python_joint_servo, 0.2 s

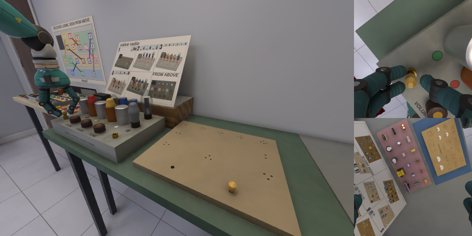R joints -27 111 70 116 -58 105 132, 297 -365 333, 0 1 -100, 0 100 1, 126, tips 0 -75 146, 12 74 147, -12 74 147. L joints 89 131 -120 93 -66 55 -49, 156 692 71, 1 0 -100, 96 -29 1, 17, tips 0 17 145, 12 -16 147, -12 -17 146. Torso joints 467. Base. Head 49 23. Camera 169 70 237, 61 69 -39, 75 -66 0
right.servo_j([-0.466, 1.939, 1.214, 2.022, -1.015, 1.836, 2.303])
right.gripper.move(0.126)
right.move_thumb(0.000, -0.075, 0.146)
right.move_index(0.012, 0.074, 0.147)
right.move_middle(-0.012, 0.074, 0.147)
left.servo_j([1.552, 2.292, -2.087, 1.621, -1.160, 0.967, -0.858])
left.gripper.move(0.017)
left.move_thumb(0.000, 0.017, 0.145)
left.move_index(0.012, -0.016, 0.147)
left.move_middle(-0.012, -0.017, 0.146)
torso.move(0.467)
base.move(0.000, 0.000, 0.000)
head.move(0.849, 0.400)

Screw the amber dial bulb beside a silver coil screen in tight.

right.servo_j([-0.464, 1.938, 1.217, 2.022, -1.015, 1.838, 2.304])
left.servo_j([1.509, 2.276, -2.064, 1.610, -1.131, 0.961, -0.379])
left.move_thumb(0.000, 0.018, 0.145)
left.move_index(0.012, -0.017, 0.147)
left.move_middle(-0.012, -0.018, 0.146)
